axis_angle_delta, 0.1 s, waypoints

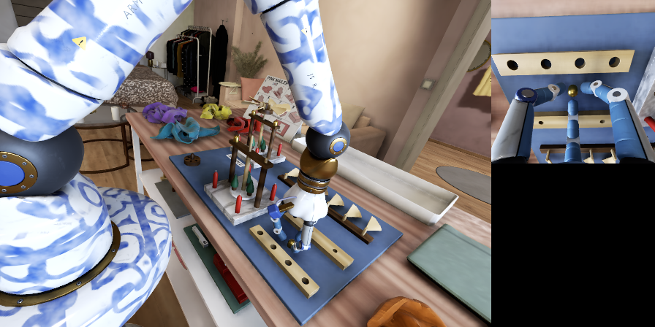R 469 -109 33, 0 0 -100, 49 87 0, 28, tips 0 -22 146, 19 11 147, -19 11 147. Base. Camera 129 -324 408, 54 70 -47, 82 -55 14

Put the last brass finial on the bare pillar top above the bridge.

position: -0.1 0.0 -0.3; rotation: 0.36 -0.35 -0.87 0.8; gripper: 2.3; thumb: 0.0 0.3 0.0; index: -0.3 -0.2 0.0; middle: 0.4 -0.2 0.0
base: 0.0 0.0 0.0
